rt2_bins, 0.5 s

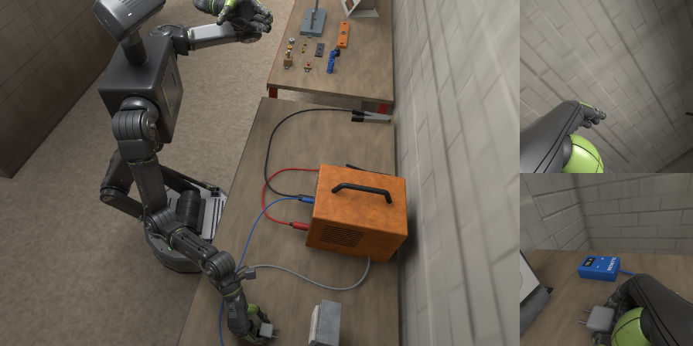R 423 -690 867, 68 -14 -72, -21 -98 0, 16, tips 15 25 124, 14 69 125, 6 43 70, -10 40 62, -21 39 56. L 364 -99 1440, 8 -99 8, -99 -9 -6, 96, tips 15 12 123, 21 -106 124, 4 -106 125, -13 -107 122, -28 -104 102. Camera 420 -877 1848, -2 60 -80, 100 2 -1

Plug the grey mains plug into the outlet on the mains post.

0 152 134 180 128 128 127 252 128 128 128 128 127 128 128 128 124 128 129 125 128 128 126 128 128 128 128 128 128 0 128 128 128 128 128 128 128 128 128 128 128 128 128 128 128
